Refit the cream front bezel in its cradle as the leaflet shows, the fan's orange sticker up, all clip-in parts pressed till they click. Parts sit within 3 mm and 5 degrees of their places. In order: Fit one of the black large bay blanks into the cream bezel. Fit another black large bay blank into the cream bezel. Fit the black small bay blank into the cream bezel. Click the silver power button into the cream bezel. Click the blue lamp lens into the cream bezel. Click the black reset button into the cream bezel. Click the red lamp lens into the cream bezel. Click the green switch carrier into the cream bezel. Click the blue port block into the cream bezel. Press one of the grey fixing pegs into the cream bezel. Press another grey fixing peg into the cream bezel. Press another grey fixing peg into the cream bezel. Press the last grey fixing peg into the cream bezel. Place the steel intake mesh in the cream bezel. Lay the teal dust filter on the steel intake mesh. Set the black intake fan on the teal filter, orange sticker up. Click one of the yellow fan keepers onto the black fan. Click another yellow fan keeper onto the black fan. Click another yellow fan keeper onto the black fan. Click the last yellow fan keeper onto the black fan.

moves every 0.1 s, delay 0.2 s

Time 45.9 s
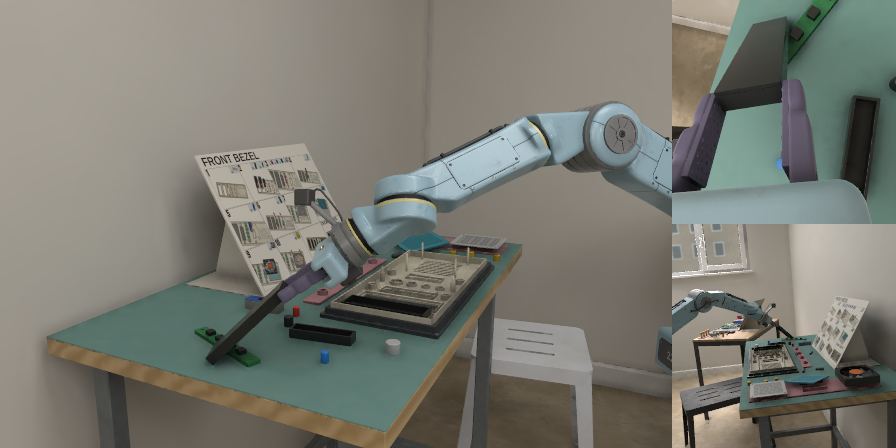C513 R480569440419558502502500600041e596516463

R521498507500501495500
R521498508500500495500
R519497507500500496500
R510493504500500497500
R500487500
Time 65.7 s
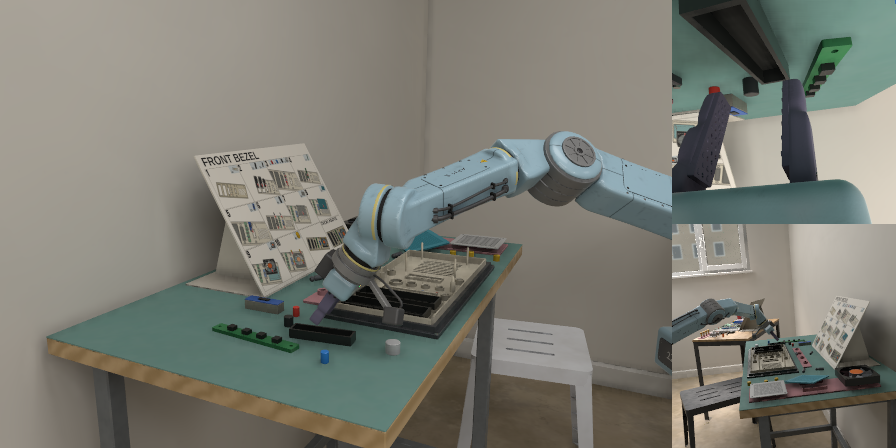C513 R488588450447583519467501406038e587532476

R500509501
R500505501
R501502500
hold
hold
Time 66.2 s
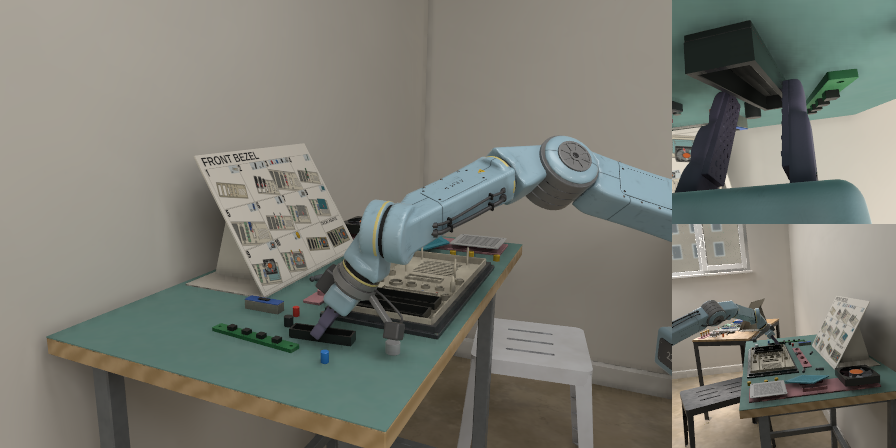C513 R488592450447583519468501405031e587533477

R500500500500500500469
hold
hold
hold
hold
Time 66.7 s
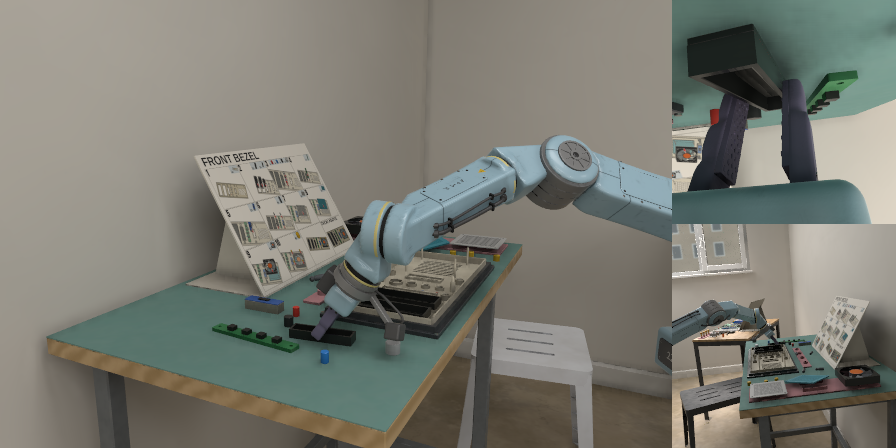C513 R488592450447583519468501405025e587533477

hold
R500494500
R500485500
R504478506500501500500
R513478517500502500500
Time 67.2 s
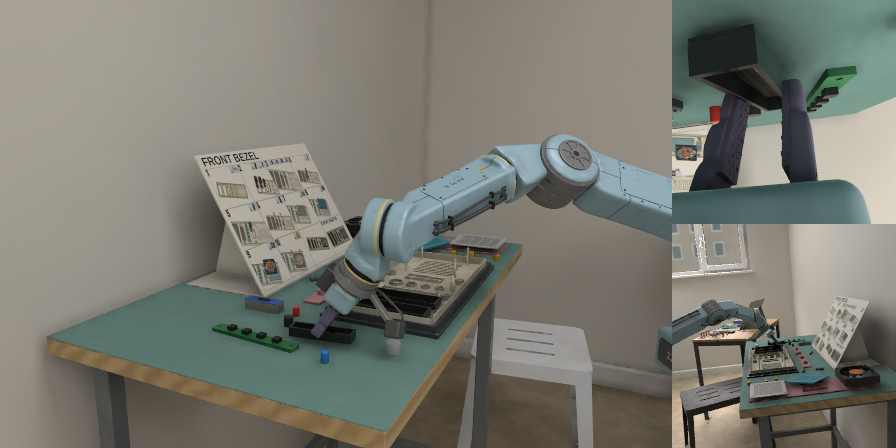C513 R488589450447583518468501405024e587532477

R522481528500502500500
R528486535500502500500
R531490539500503499500
R532493540500503499500
R533495541500503499500
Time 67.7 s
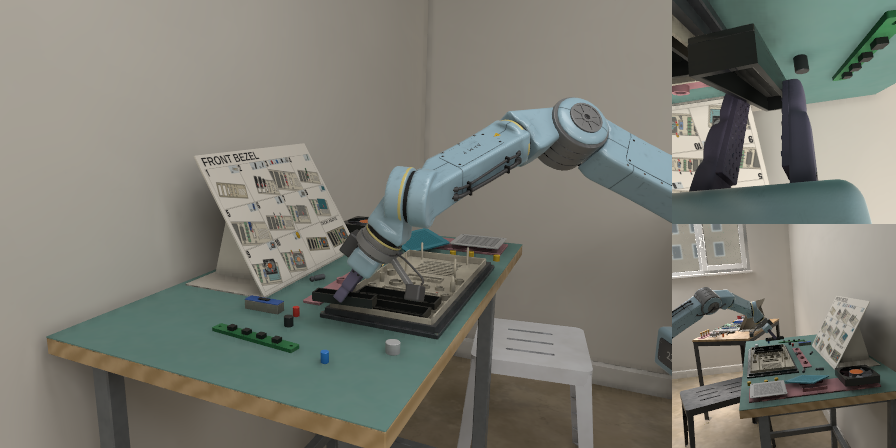C513 R499580463447582520465500406024e594518487

R533496541500504499500
R533498540500504500500
R533500540500503500500e527479524
R530504537500503499500e523485522
R525510531500503499500
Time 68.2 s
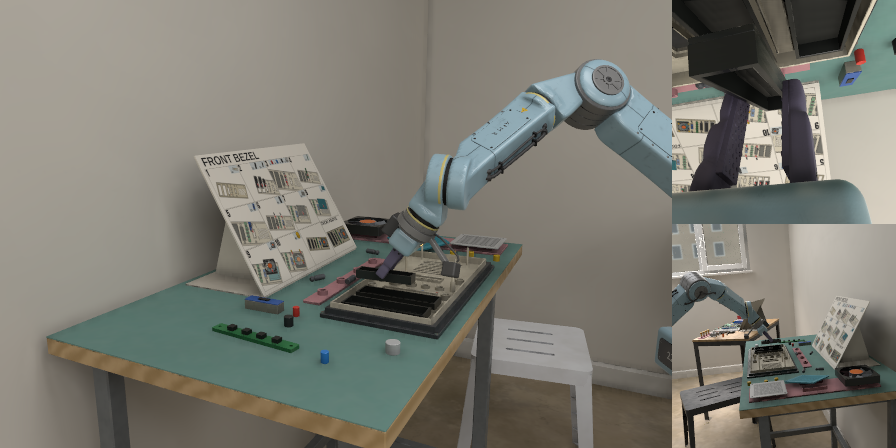C513 R519578487449582524458500409024e612500504

R516515520
R508519510
R502516502
R500508499
hold
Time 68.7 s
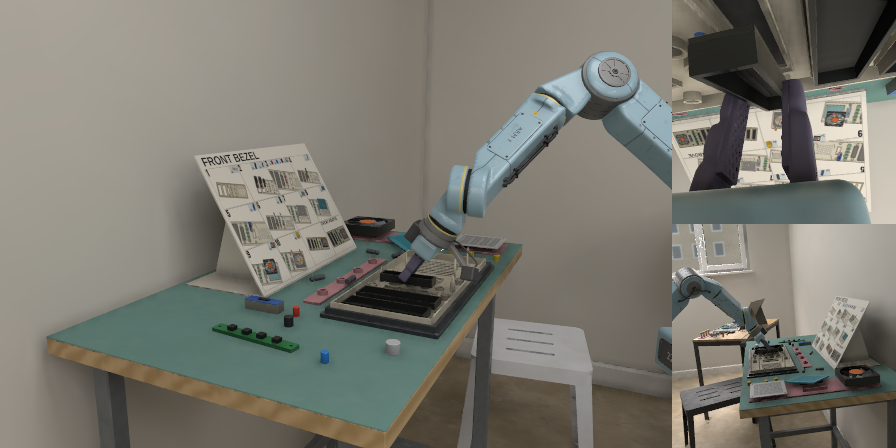C513 R527586497450583525456501410024e615498509

hold
hold
R500503500500500501500
R500507499
R500509499
R500509500
